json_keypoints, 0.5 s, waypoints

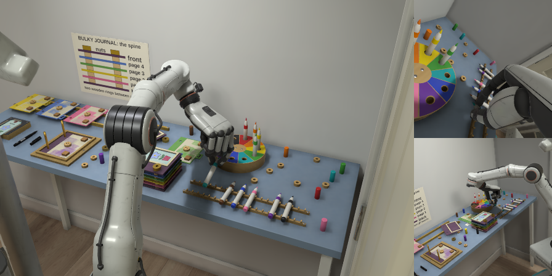R 552 227 82, -14 -14 -98, 31 -95 9, 0, tips 30 51 178, 31 79 175, 8 57 90, -14 54 83, -31 53 78. Base. Camera -168 -559 811, 56 65 -52, 75 -66 0
{"arm": {"points": [568.7, 244.2, 199.6, 548.9, 236.7, 81.1, 555.0, 217.8, 82.9], "thumb": [30.1, 51.4, 178.1], "index": [31.1, 78.8, 175.0], "middle": [7.7, 57.2, 90.4], "ring": [-14.1, 53.7, 83.5], "little": [-30.6, 53.2, 77.6]}, "base": [0.0, 0.0, 0.000]}

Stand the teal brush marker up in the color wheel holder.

{"arm": {"points": [548.4, 237.8, 229.0, 591.2, 234.2, 116.5, 592.2, 214.4, 119.3], "thumb": [31.2, 57.8, 176.3], "index": [30.1, 74.5, 173.4], "middle": [7.7, 56.4, 91.2], "ring": [-14.4, 53.8, 83.4], "little": [-29.9, 53.4, 77.8]}}
